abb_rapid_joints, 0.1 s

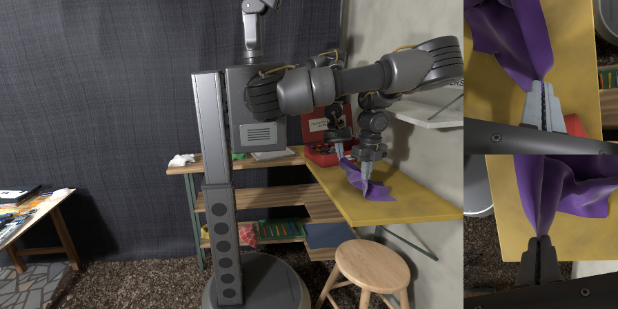R joints 100 11 -116 112 -64 0 86, 440 -91 117, 0 0 -100, 97 23 0, 2. L joints 101 11 -118 126 -66 -17 86, 425 107 125, 21 -3 -98, -88 43 -20, 2. Torso joints 748. Base. Camera -5 -902 548, -5 93 -36, 100 2 -8
T_ROB_R: MoveAbsJ [99.8,10.5,-116.0,112.4,-64.1,-0.1,86.3], vmax, fine, tool0;
T_ROB_R: g_MoveTo 2.4;
T_ROB_L: MoveAbsJ [101.5,11.2,-117.6,126.3,-65.8,-16.8,85.8], vmax, fine, tool0;
T_ROB_L: g_MoveTo 1.9;
Set_torso [748.2];
Set_base [0.0,0.0,0.0];

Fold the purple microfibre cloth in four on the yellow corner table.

T_ROB_R: MoveAbsJ [100.7,10.8,-114.7,114.4,-65.1,0.6,91.4], vmax, fine, tool0;
T_ROB_R: g_MoveTo 0.0;
T_ROB_L: MoveAbsJ [102.4,11.5,-116.1,124.7,-66.4,-10.5,92.6], vmax, fine, tool0;
T_ROB_L: g_MoveTo 0.0;
Set_base [0.2,0.0,0.0];
